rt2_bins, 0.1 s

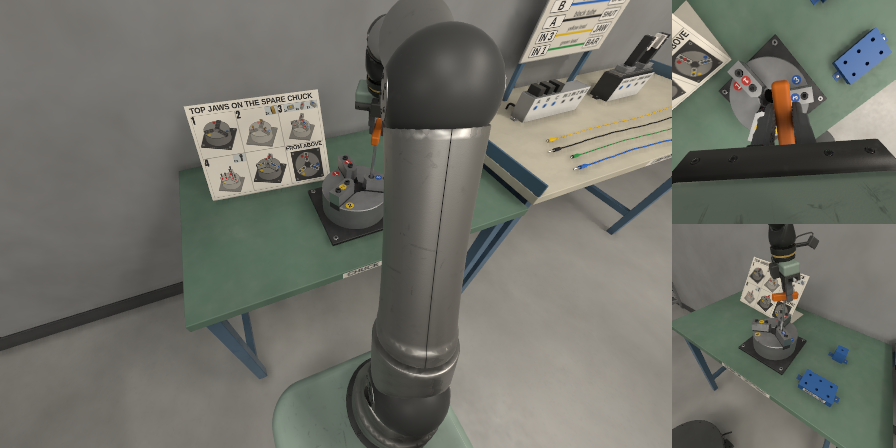R 570 -208 1092, 19 -14 -97, -59 -81 0, 19. Camera 4 123 1486, 60 -23 -77, -36 -93 0

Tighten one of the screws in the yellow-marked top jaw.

0 128 128 129 129 128 133 255
